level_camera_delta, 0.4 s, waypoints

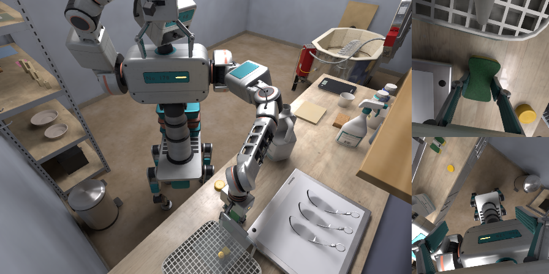R -132 318 713, 0 100 0, -100 0 -4, 144. L 97 793 366, 0 100 0, -70 0 72, 47. Camera 824, 0 70 71, 100 1 0

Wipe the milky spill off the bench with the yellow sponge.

R501500500 L481502543500499499498
